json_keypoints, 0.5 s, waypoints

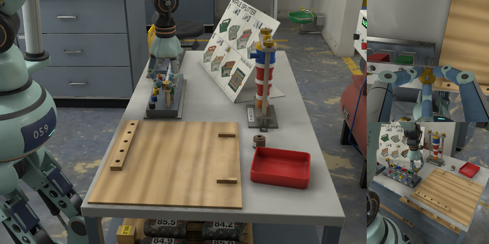R 364 242 124, -1 0 -100, -11 -99 0, 23, tips 0 -19 146, 16 9 145, -19 9 146. Base. Camera 861 -841 634, -34 81 -48, 93 37 -3
{"arm": {"points": [365.4, 242.0, 243.8, 366.4, 263.5, 123.8, 361.6, 221.0, 123.8], "thumb": [0.0, -19.3, 145.5], "index": [16.1, 8.7, 145.3], "middle": [-18.6, 8.6, 145.7]}, "base": [0.0, 0.0, 0.000]}

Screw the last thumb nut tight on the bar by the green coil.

{"arm": {"points": [365.2, 241.6, 241.9, 380.3, 261.7, 121.7, 347.2, 222.1, 122.0], "thumb": [0.0, -23.4, 145.9], "index": [19.7, 10.5, 145.7], "middle": [-22.1, 10.3, 145.9]}, "base": [-0.1, -0.1, 0.000]}
